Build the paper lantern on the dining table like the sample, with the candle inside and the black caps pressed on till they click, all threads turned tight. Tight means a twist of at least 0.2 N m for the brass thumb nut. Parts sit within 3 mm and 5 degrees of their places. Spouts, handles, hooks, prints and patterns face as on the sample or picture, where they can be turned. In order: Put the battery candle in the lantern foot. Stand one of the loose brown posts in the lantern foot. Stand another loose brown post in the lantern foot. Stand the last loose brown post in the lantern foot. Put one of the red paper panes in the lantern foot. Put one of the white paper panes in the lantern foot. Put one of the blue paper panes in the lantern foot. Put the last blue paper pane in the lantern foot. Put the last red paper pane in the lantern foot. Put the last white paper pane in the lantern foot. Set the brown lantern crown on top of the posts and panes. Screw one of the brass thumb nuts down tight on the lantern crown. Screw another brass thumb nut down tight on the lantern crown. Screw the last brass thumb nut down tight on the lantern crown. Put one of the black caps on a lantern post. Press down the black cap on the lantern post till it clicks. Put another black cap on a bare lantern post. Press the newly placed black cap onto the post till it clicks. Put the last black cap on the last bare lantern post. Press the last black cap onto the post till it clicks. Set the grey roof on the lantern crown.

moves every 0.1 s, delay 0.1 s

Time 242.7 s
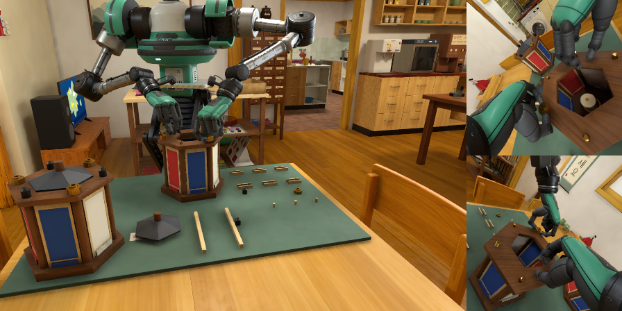C520 R453565492517597481566475429017t515530625i524562625m506562625r490540566l479539560e359538563 L483568476501600498574501567011t517472607i518436608m507455563r489457556l478458551e561486540

L500503500t500490497i502512494
Rt501501500 Lt500488496i503514493
L501501500t500487495i503515492
Lt500485494i503516491
L500500500t501484493
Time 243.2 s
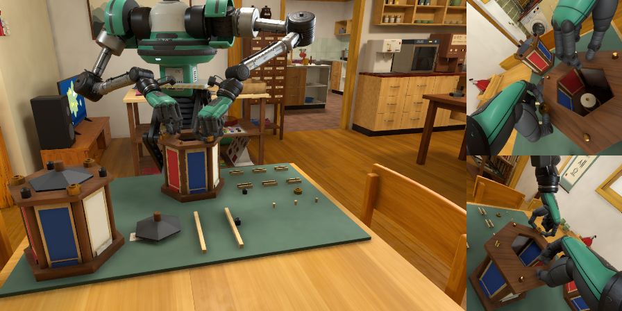C520 R453565492517597481566475429015t515532624i524562625m506562625r490540566l479539560e359538563 L483568476500600498574501567011t517472607i518436607m507455563r489457556l478458551e561486540

L500499499i503517490
L499499500
L499501500
Rt500499500 L499502500
Rt499499500 L499503500
hold
L499502501
L499501503
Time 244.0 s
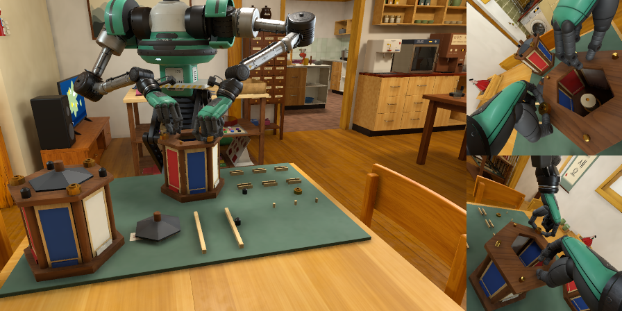C520 R453565492517597481566475429015t515532624i524562625m506562625r490540566l479539560e359538563 L482568476500600498574501567011t517472607i518436607m507455563r489457556l478458551e561486540

L499501502
L500500502
L500499503
L500500502
Rt500499500 L500502501
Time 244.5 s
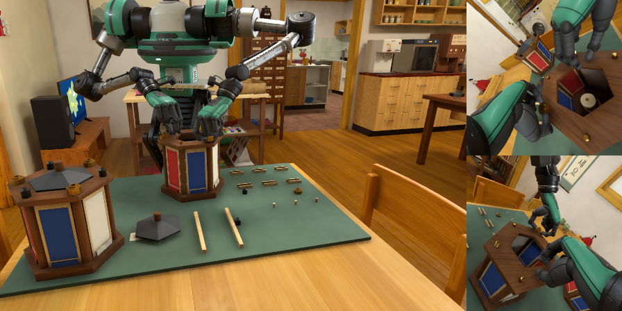C520 R453565492517597481566475429015t515532624i524562625m506562625r490540566l479539560e359538563 L483568476501600498574501567011t517472607i518436608m507455563r489457556l478458551e561486540

L500503501
L500504501
Rt500498501
L501502501
hold
L502501500
Rt499498500 L501500499
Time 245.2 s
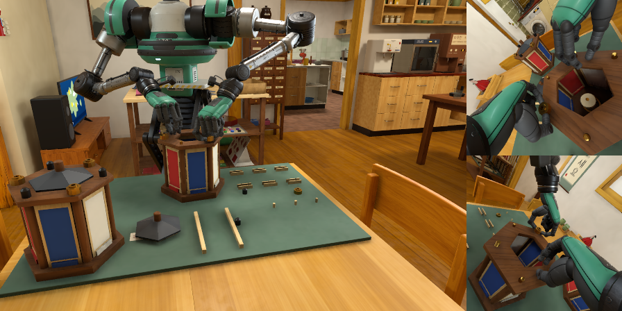C520 R453565492517597481566475429015t515532624i524562625m506562625r490540566l479539560e359538563 L483568476500600498574501567011t517472607i518436607m507455563r489457556l478458551e561486540

hold
L502500498
L501499498
L500499498
L500501499
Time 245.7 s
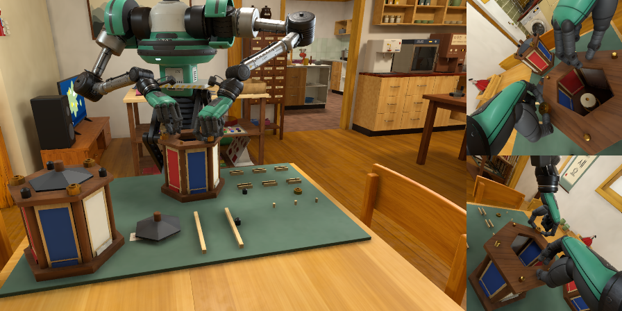C520 R453565492517597481566475429015t515532624i524562625m506562625r490540566l479539560e359538563 L483568476501600499574501567011t517472607i518436607m507455563r489457556l478458551e561486540

L500502499
L500503500
L500504500
Rt500498501
L499503500
L498502500
Rt501498500
L497501501
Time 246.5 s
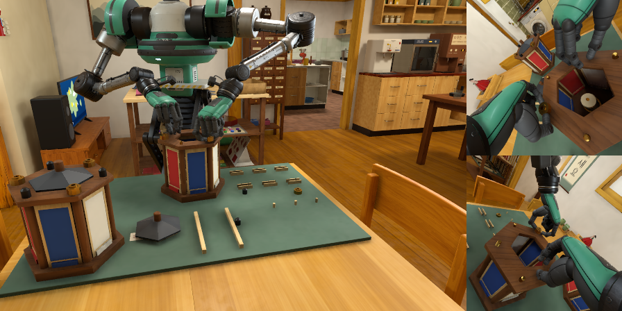C520 R453565492517597481566475429015t514531625i524562625m506562625r490540566l479539560e359538563 L483568475501600498574501567011t517472607i518436607m507455563r489457556l478458551e561486540

L498500501
hold
L499501501
Rt501500501 L499502501
L500503501
L499503501
L498502502
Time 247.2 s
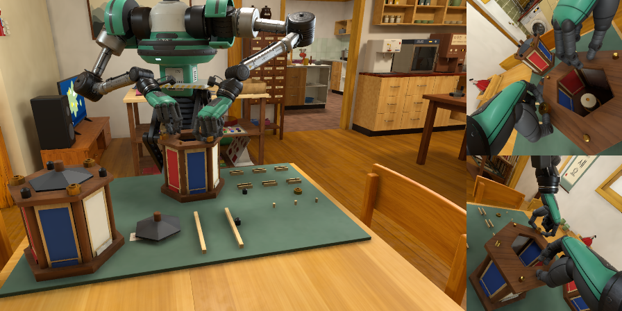C520 R453565492517597481566475429016t515531625i524562625m506562625r490540566l479539560e359538563 L482568475500600498574501567011t517472607i518436607m507455563r489457556l478458551e561486540

L498501504
Rt501500500 L499501502
L500502501
Rt501500499
L500503501
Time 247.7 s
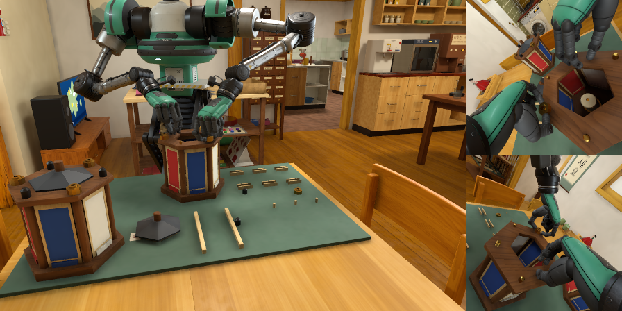C520 R453565492517597481566475429015t515532625i524562625m506562625r490540566l479539560e359538563 L482568475500600498574501567011t517472607i518436607m507455563r489457556l478458551e561486540

L500504501
hold
L500502503
L500502504
L499502505
Rt500500501 L500500505
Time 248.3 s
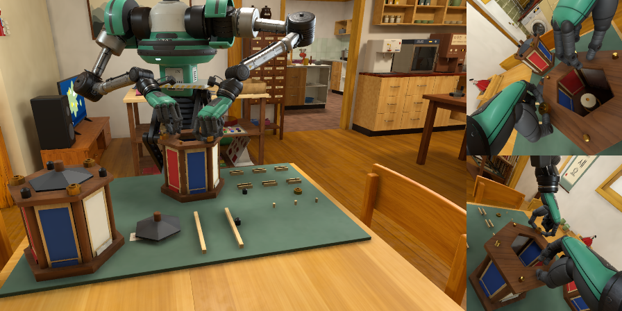C520 R453565492517597482566475429016t516531624i524562625m506562625r490540566l479539560e359538563 L483568476500600498574501567011t517472607i518436607m507455563r489457556l478458551e561486540

Rt499500501 L501501502
hold
L500502501
Rt499499500 L500503500
hold
L500503502
Rt499498500 L500502502
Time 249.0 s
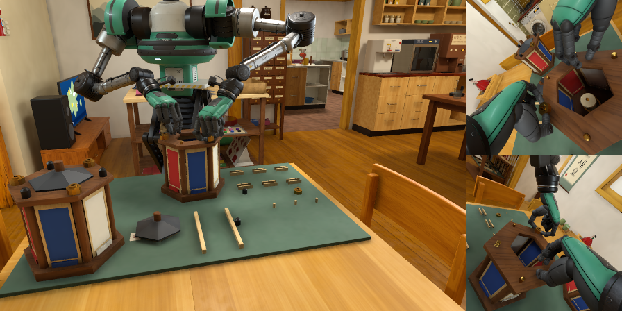C520 R453565492517597481566475429014t515532624i524562625m506562625r490540566l479539560e359538563 L483568476500600498574501567011t517472607i518436607m507455563r489457556l478458551e562486541

L501501502
Rt498498500
L501500501
hold
L500501501
L500502500
hold
L500503500
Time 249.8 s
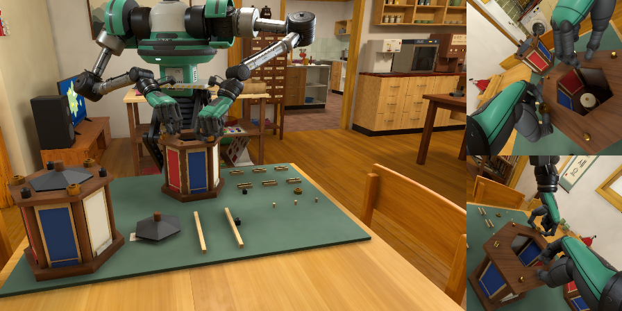C520 R453565492517597481566475429015t514532624i524562625m506562625r490540566l479539560e359538563 L483568476500600498574501567011t517472607i518436607m507455563r489457556l478458551e562486541

L501502500
L502501498
Rt500498501
L501500498
L501499498
L501500498
Rt501497500 L501501499
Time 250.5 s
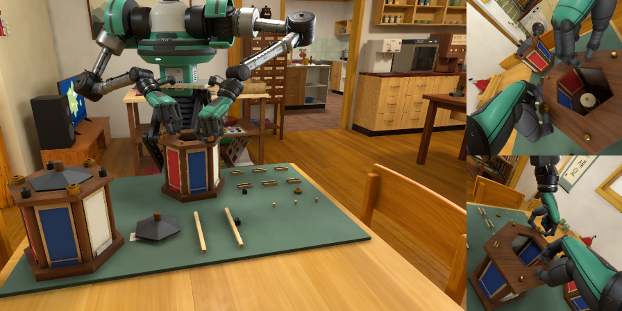C520 R453565492517597481566475429015t514532625i524562625m506562625r490540566l479539560e359538563 L483568476500600498574501567011t518472607i518436607m507455563r489457556l478458551e562486541

L500502499
L500503499
Lt501484493i503516491
L501502498
L499501497
hold
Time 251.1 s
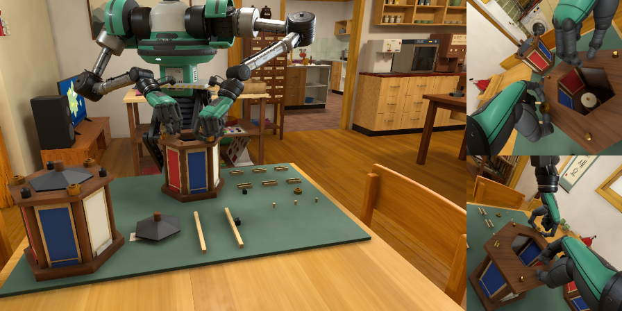C520 R453565492517597481566475429016t515531624i524562625m506562625r490540566l479539560e359538563 L483568475500600498574501567012t518472607i523436608m507455563r489457556l478458551e562486541

L497500499
Rt501499501
L499500499
L500501500
Rt501500500 Lt502483492
Rt501500500 L499502500
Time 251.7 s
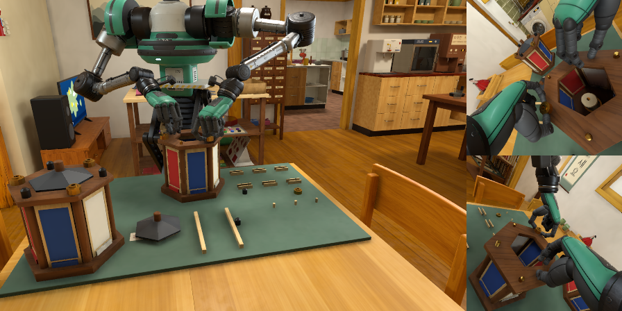C520 R453565492517597481566475429016t515531625i524562625m506562625r490540566l479539560e359538563 L483568475501600498574501567011t518472608i524436608m507455563r489457556l478458551e561486540

hold
L497501500
Rt501500500 L496500500
L496500500
L495499501
Rt501500500 L497499501t504483492
L499500501
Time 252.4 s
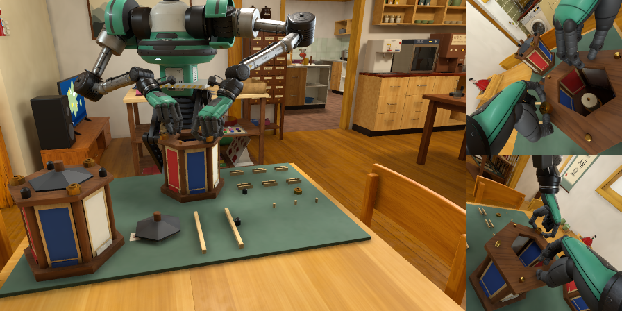C520 R453565492517597481566475429016t515531625i524562625m506562625r490540566l479539560e359538563 L483568475501600498574500568011t517472608i524437608m507455563r489457556l478458551e561486540

L499501501
L499502501
L499503501
hold
L497501502
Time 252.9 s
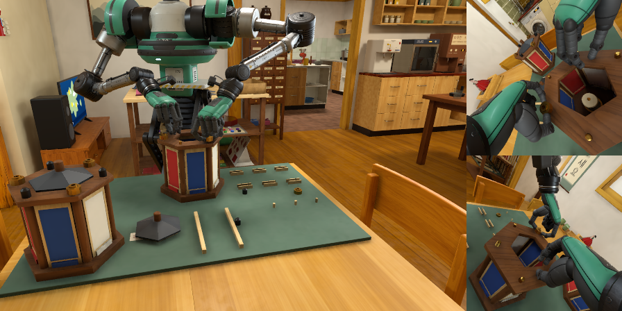C520 R453565492517597481566475429015t515531624i524562625m506562625r490540566l479539560e359538563 L483568475500600498574501567011t519472607i524436608m507455563r489457556l478458551e561486540

L498500503
L499501502
Rt499500500 L500502501
Lt504483492
L499503501
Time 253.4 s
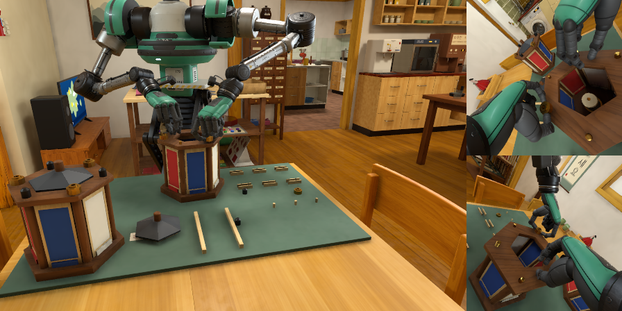C520 R453565492517597482566475429015t516532624i524562625m506562625r490540566l479539560e359538563 L483568475500600498574501567011t519472607i524436608m507455563r489457556l478458551e561486540

hold
L498501503
L498501502
L499501501
L500501500
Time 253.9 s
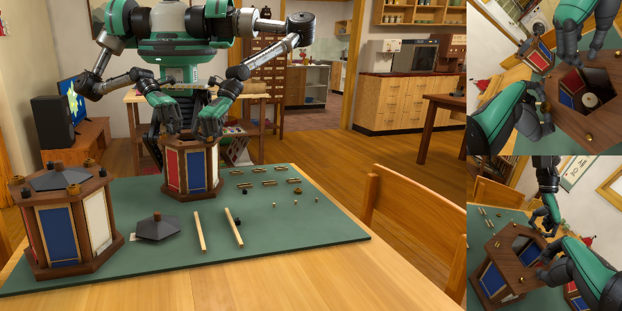C520 R453565492517597482566475429015t515532624i524562625m506562625r490540566l479539560e359538563 L483568475500600498574501568011t521472607i524437607m507455563r489457556l478458551e561486540

Rt500499500 L500502500
L500503500
L499502501
L499501502
Rt499498500
L500501501
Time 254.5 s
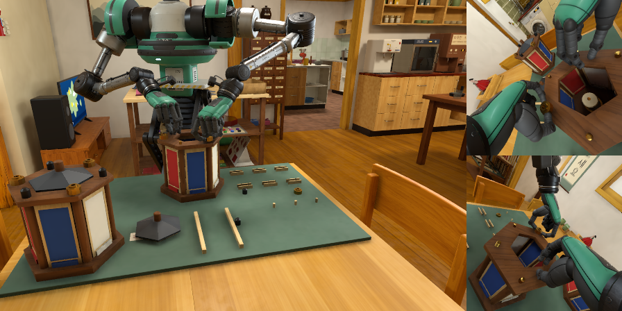C520 R453565492517597481566475429015t515532624i524562625m506562625r490540566l479539560e359538563 L483568475500600498574501567011t522472607i524437607m507455563r489457556l478458551e561486540

L500502501
hold
Rt500499501 L500503500
Rt500499501 L500502501
L500501503
L500501502
L500502501
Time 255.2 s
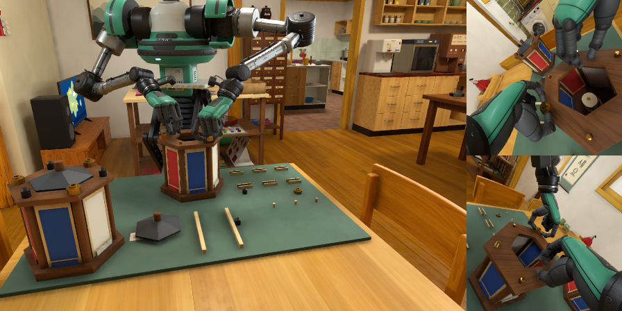C520 R453565492517597481566475429015t515531625i524562625m506562625r490540566l479539560e359538563 L483568475500600498574501568011t522472607i524437607m507455563r489457556l478458551e561486540

L500502500
L500503500
hold
L500502502
L500501503
L499501504
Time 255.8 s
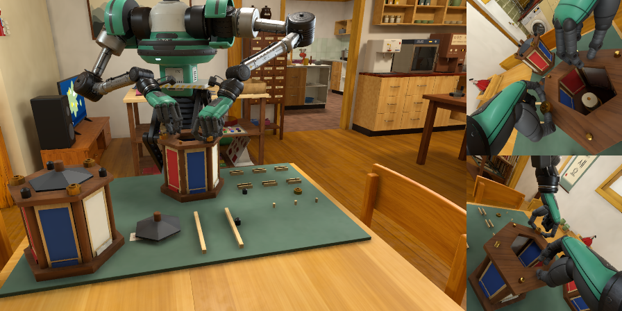C520 R453565492517597481566475429015t515532625i524562625m506562625r490540566l479539560e359538563 L483568475500600498574501567011t522472607i524437607m507455563r489457556l478458551e561486540

L499500505
L500499502
L500500500
L499501500
Rt499499500 L499502500
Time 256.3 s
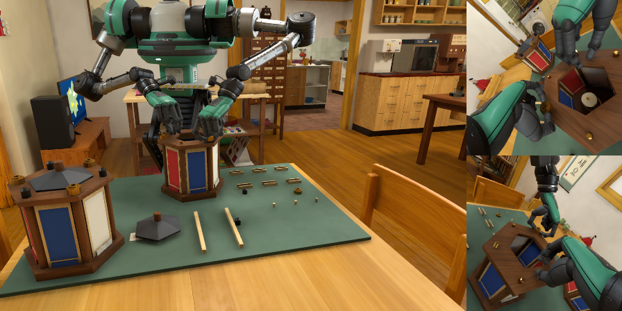C520 R453565492517597482566475429015t515531625i524562625m506562625r490540566l479539560e359538563 L483568476500600498574501567011t522472607i524437608m507455563r489457556l478458551e562486541

hold
L500503500
L499502501t502483492i497516491
L500501503
L500501503
L500500502i503513494
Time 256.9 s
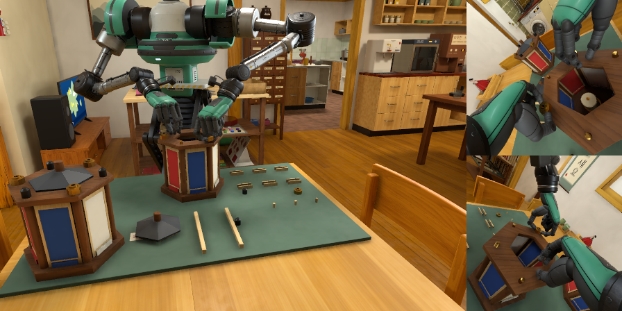C520 R453565492517597481566475429015t515532624i524562625m506562625r490540566l479539560e359538563 L483568476500600498574501567011t523472607i518437607m507455563r489457556l478458551e562486541

L501499501
L501500500
L500501500i502515492
L500502500
hold
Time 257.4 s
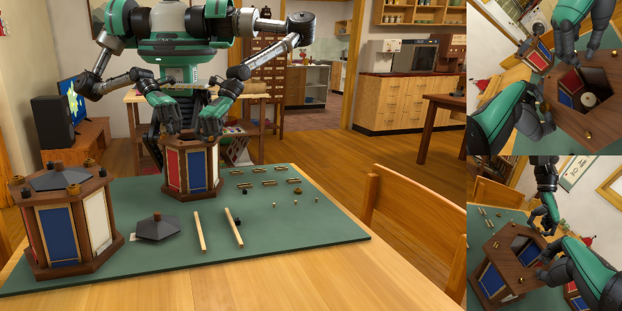C520 R453565492517597481566475429015t515532624i524562625m506562625r490540566l479539560e359538563 L483568476500600498574501567010t523471607i519436608m507455563r489457556l478458551e562486541

L500503500
L501502500t499484493
L502501500
Rt500498500 L501501499
L501500499
L502499498t498484492
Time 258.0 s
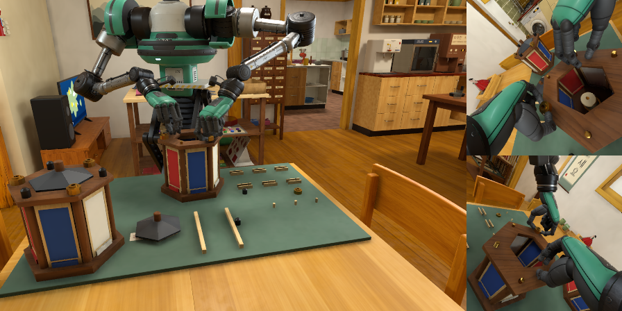C520 R453565492517597481566475429015t515532624i524562625m506562625r490540566l479539560e359538563 L483568476500600498574501567010t523471607i518436607m507455563r489457556l478458551e562486541

hold
L501499497
L501498497
L501499498
L501501499
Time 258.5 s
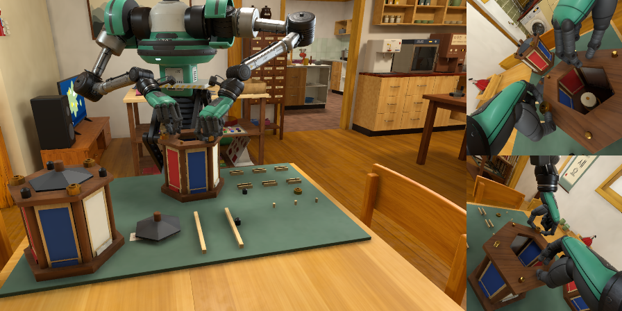C520 R453565492517597481566475429015t515531624i524562625m506562625r490540566l479539560e359538563 L483568476501600499574501567010t523471607i518436607m507455563r489457556l478458551e562486541

Rt499498501 L500502500t497484492
L500503500
L501503499
hold
hold
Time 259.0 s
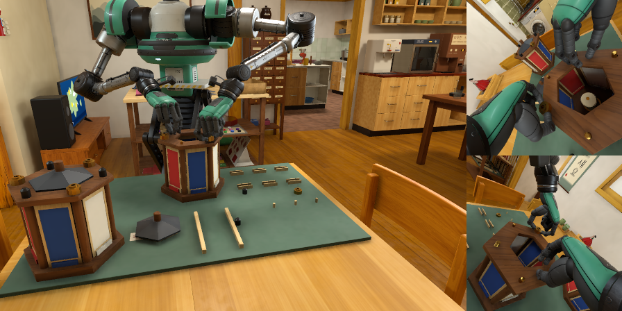C520 R453565492517597481566475429015t515532624i524562625m506562625r490540566l479539560e359538563 L483568476500600498574501567011t522471607i518436607m507455563r489457556l478458551e562486541

R500503499 L501503499500508500500t497485493
R500505499 L501503499500517500500t497486493i503514493
R500506500 L501503498500524499500t497487494i502513494
R500507499 L501503498501529499500
R500508499 L502503498501532500500i502512494
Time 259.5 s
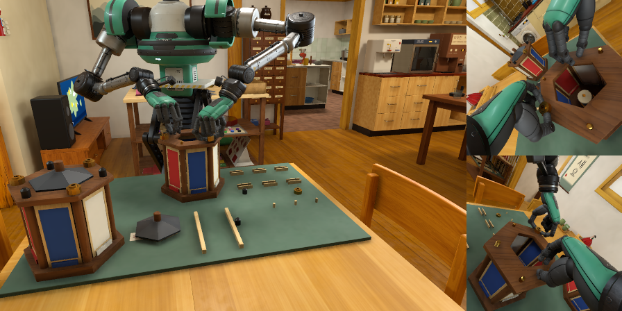C520 R453565492517597481566474429014t515533624i524562625m506562625r490540566l479539560e359538563 L483568476500600498586501551011t520471607i518436607m507455563r489457556l478458551e561487540

Rt500496501 L502504498500538500500t497488494
Rt500495501 L501503498500547500500
Rt500494501 L501503498501554500500t498489495i502512495
Rt500493501 L501503498501556500500e471512465
L501503498500556500500
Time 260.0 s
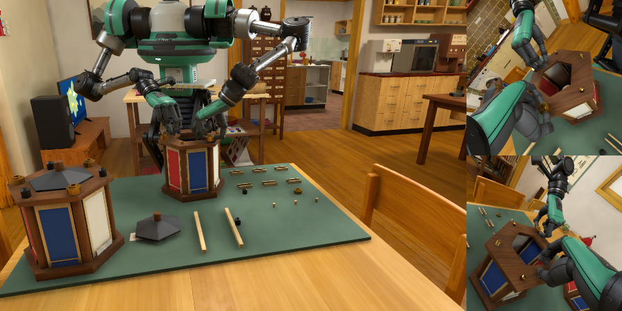C520 R453565492517597481566474429012t515535623i524562625m506562625r490540566l479539560e359538563 L483569475499600498598501478011t519471607i518435607m507455563r489457556l478458551e554492529

Rt500492502 L502503498500557500500
L502503499500557499500
Rt500491503 L502503498500557499500e463502472
L502502498500556499500
Rt500490503 L502502498500556499500
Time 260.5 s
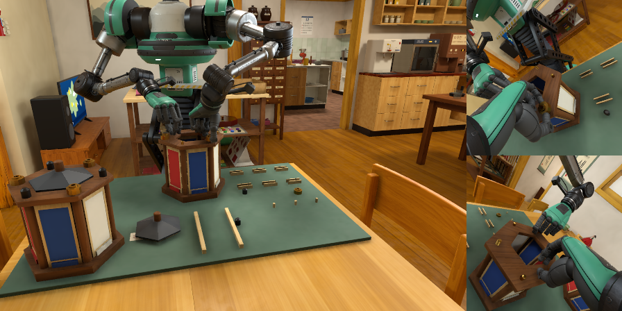C520 R453565492517597481566474429012t515535623i524562625m506562625r490540566l479539560e359538563 L482569476496600500532501405011t518471606i518435607m507455563r489457556l478458551e536496513

Rt500489502 L503502498500557499500e475496485
Rt500488502 L503502498500557499500
Rt500487502 L502502497500544499500
L502502497500522499500
Rt500486503
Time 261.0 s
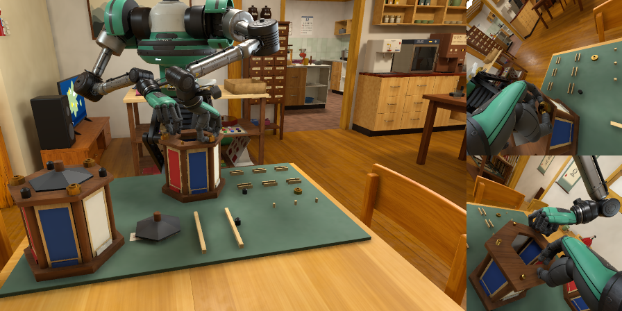C520 R453565492518597481566474429012t515535623i524562625m506562625r490540566l479539560e359538563 L483569477498600503441501419011t517471606i518435607m507455563r489457556l478458551e526494506

R500507499 L501502497500501500500
Rt500486503
Rt500486503 L502505497499496500500t500495498i501507498
Rt500485503 L504508498498489499500t499500500i500501500
L505510499498476498500t500501500i500499500
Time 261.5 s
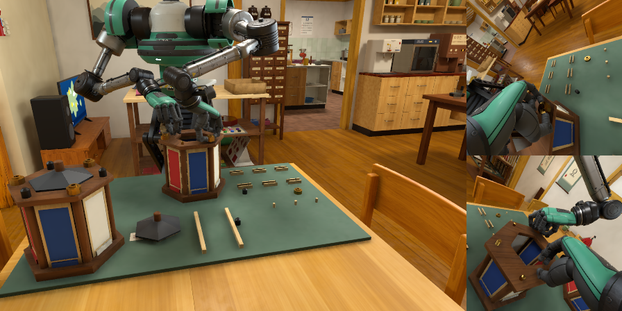C520 R453565492518597481566474429013t515534624i524562625m506562625r490540566l479539560e359538563 L483569477498600503438501422011t517471606i518435607m507455563r489457556l478458551e525494506

Rt500484502 L504508499499460499500t501502500i500498500e509505506
L502505499499450500500t501503501i499497501e515503509
Rt499484502 L502505499500446500500t501504501i499496501e520503512
L502505499500445501500t502505501i499494501e526504516
R499508501t499485502 L501505498500445501500t502505501i499494502e531502521
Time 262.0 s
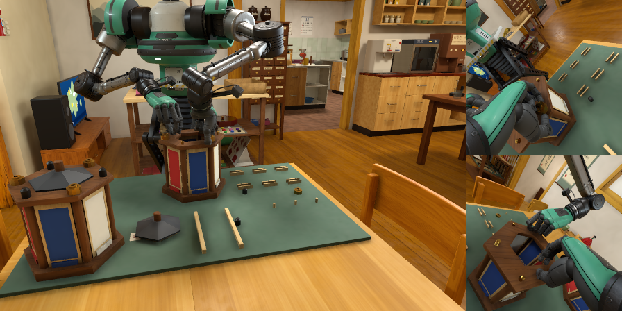C520 R453565492518597481566474429014t516533624i524562625m506562625r490540566l479539560e359538563 L484571476501600500503500400014t515473605i518434606m507455563r489457556l478458551e531495509

L500504498500446501500t502505502i499494503e533499525
L501504498500446501500i498495503e534496528
Rt500484503 L501504498499445500500t500499500i498495503
L502504498499445500500i498495504
L502504498499445500500
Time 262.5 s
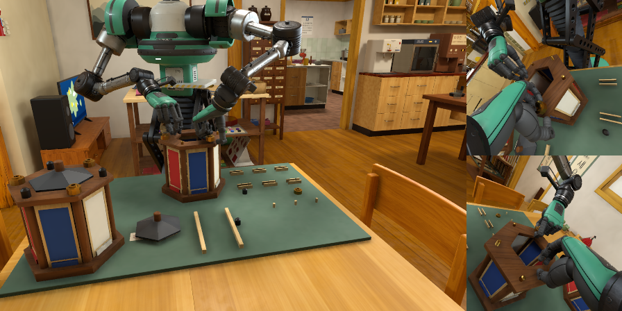C520 R453565492518597481566474429014t515533623i524562625m506562625r490540566l479539560e359538563 L484571476500600501585500447021t517478607i517430605m507455563r489457556l478458551e548494522

L502505498500445500500
L502505498500450500500i498495504
L503505498499458500500
Rt500483503 L503505498499464500500i498495505
L502506499500467500500
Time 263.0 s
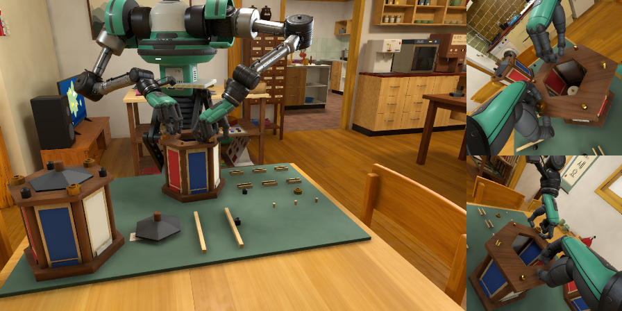C520 R453565492518596481566474429014t515533624i524562625m506562625r490540566l479539560e359538563 L484570476500600501594500534020t517477606i517429606m507455563r489457556l478458551e560488537

L502506499500468500500
L503506499500468499500
L503506499501467499500
L503506499501463499500
L503506499500459499500i498496504
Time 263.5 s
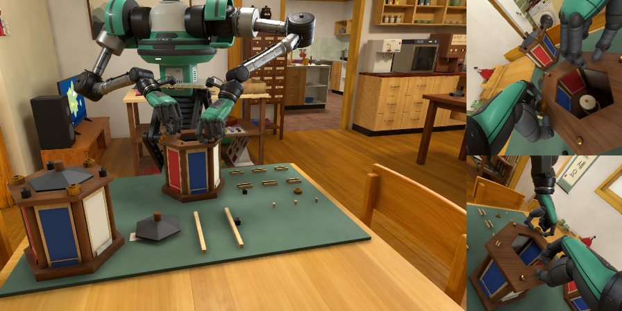C520 R453565492518597481566474429015t515531625i524562625m506562625r490540566l479539560e359538563 L484570477499600501560500580019t516476606i517429607m507455563r489457556l478458551e562487541

L503506499500455499500
Rt500485501 L503506499500450499500e484519477
L503506499501447499500e477523470
L502506500501445499500e471528468
Rt500486502 L500505500501445499500t500501501i500499500e466529468
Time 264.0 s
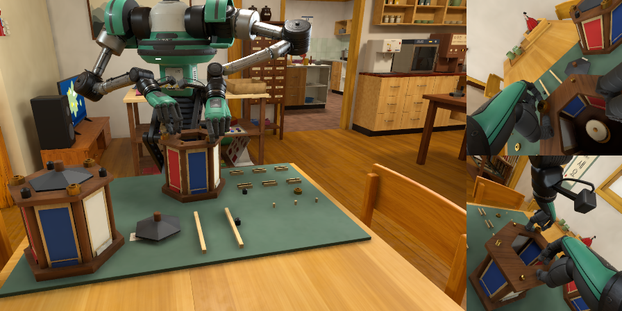C520 R453565492518597481566474429016t515531624i524562625m506562625r490540566l479539560e359538563 L485570477498600500482499598020t516476606i516428610m507455563r489457556l478458551e556495533

L498504500500446499500i501503497e463528470
Rt501488502 L497504501500454499500t503502503i501504497e467523477
L498504501500474499500
Rt501488503 Lt504503503
Rt500489503 Lt504504503i500501499
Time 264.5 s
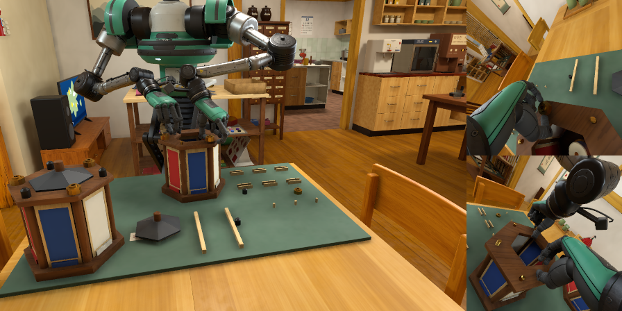C520 R453565492517597481566474429016t515530624i524562625m506562625r490540566l479539560e359538563 L485571477499600500417499555017t514475605i517429608m507455563r489457556l478458551e542505522

L499504499t504504504
Rt501489502 L499505499t503499502i501505500m500502512r501503510l501503509
L500506498501504499500t502497501
L501506498501508499500t502498501i501504501
Rt501489502 L500504498500511499500t501501501i500501500
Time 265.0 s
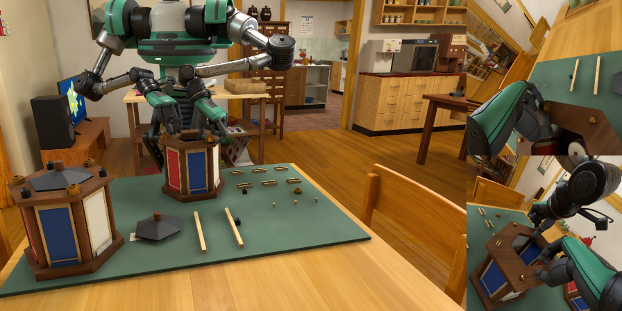C520 R453565492517597481566474429015t515531625i524562625m506562625r490540566l479539560e359538563 L485571477499600501417499556014t516474605i518433608m507457572r490460563l479461558e542505522

L499503497500519499500t501497500i501505498m500500499r500499500l500499499
L500503497500535499500t501493499i502509495m500500497r500500497l501500497
L501503498500548499500t501491498i502512494m500500497l501500497
Rt500489501 L501503499500553499500m500500497r500500497l501499497
L500503499500554500500t499491498i502513494m500500497r500500497l501499497
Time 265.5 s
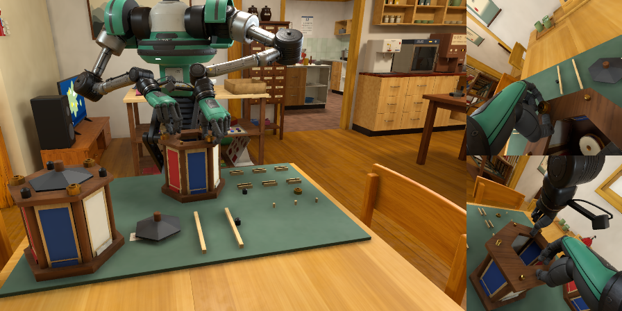C520 R453565492517597481566474429016t515531625i524562625m506562625r490540566l479539560e359538563 L485571476500600501453499588013t518473605i517433608m507457572r491460563l479461557e550500528

L497503499500555501500t499493499m500500497
Rt501491502 L495502501500549501500m500500497r499500497l500500498
Rt502493502 L492501503500534501500t500498501m500500497r499500497l500500498
Rt503495502 L491501504500520501500t501499500i502509496m500500497l500500498
R498500500t503496501 L498500500500499500500t501497499i502511496m500500497r500499498l500499498
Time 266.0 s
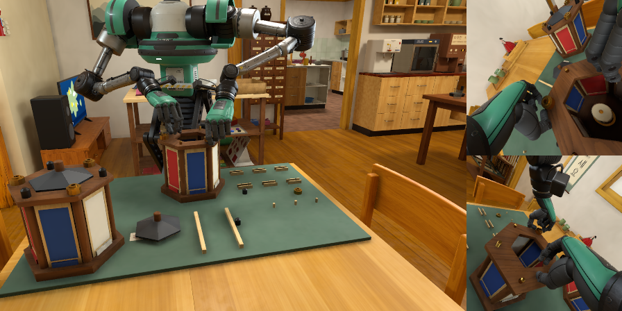C520 R453565492517597481566475429019t514527625i524562625m506562625r490540566l479539560e359538563 L487571474501600500533500594002t517464603i518437607m507457567r490460559l479460554e561489540

Rt503497501 Lt501496499i502511496
Rt502497501 Lt501495499i502510496m500499498l500499499
Rt500501500 Lt500495500i501507497r500499499l500499499
Rt500502500
Rt500504499 Lm500499499r500499499
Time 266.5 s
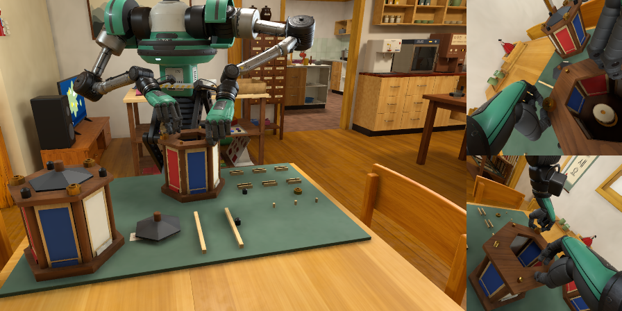C520 R453564491517597482566475429021t516526626i524562625m506562625r490540566l479539560e359538563 L487571474501600500532500595000t518461603i519442606m507456564r490459557l478459551e561489540

Rt500504499 Lt501500501i501504498r500498499
Rt499504499 L495499504500500500500t500502501i500502498r500499500
R500502501t499503499 L489494508501495501500t500506502i500498499m500501502r500500502l500501501
R500503501t499503499 L483490512501488502500t500512504i499492501m500501506r500502506l501501503
R499504501 L484492511501476502500t499514502i498489501m500502508l501502507
